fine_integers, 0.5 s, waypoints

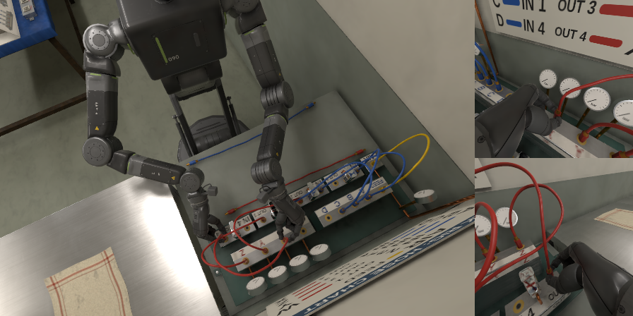R 630 -93 84, 52 46 -72, 71 -71 6, 2, tips 16 35 124, 18 58 126, 7 46 62, -10 43 56, -22 42 51. L 710 97 155, 56 -41 -72, -63 -78 -4, 1, tips 16 -36 124, 16 -59 126, 7 -45 63, -10 -43 56, -22 -42 51. Base. Camera 775 -21 1076, -37 7 -93, 34 94 -7
62958,-9285,8418,-24920,-10694,-10480,166,1601,3518,12435,1840,5806,12642,658,4563,6227,-993,4324,5555,-2188,4164,5054,71040,9711,15460,25667,-9294,10646,117,1565,-3581,12426,1560,-5894,12573,662,-4502,6256,-989,-4296,5605,-2181,-4215,5088,0,0,0

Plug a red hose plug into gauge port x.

63019,-9269,8360,-24917,-10693,-10481,0,2010,5418,11738,1866,3863,11840,650,4480,6318,-1005,4350,5543,-2150,4164,5048,70974,9733,15426,25623,-9390,10633,39,1631,-5282,11830,1867,-4079,11868,659,-4506,6277,-1021,-4335,5552,-2131,-4123,5087,55,75,-1
